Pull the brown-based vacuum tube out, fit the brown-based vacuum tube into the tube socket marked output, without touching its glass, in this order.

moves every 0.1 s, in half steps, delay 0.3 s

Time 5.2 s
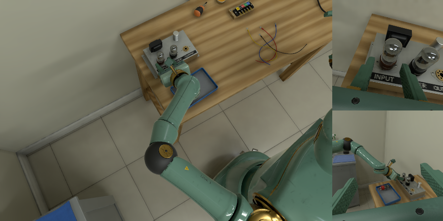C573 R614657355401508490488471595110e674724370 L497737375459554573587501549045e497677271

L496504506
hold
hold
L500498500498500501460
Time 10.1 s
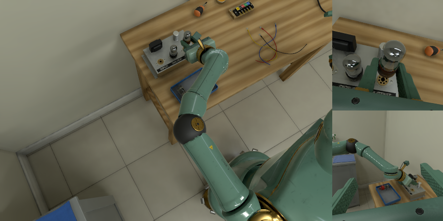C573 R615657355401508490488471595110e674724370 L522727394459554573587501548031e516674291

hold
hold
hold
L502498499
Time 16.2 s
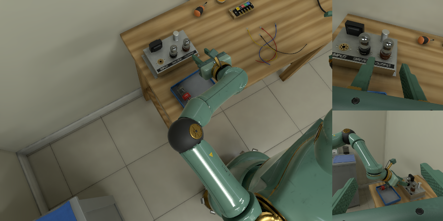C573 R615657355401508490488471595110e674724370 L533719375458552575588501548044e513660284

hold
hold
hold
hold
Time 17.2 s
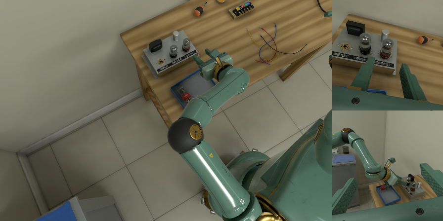C573 R615657355401508490488471595110e674724370 L533719374458552574587501548044e513660283

done
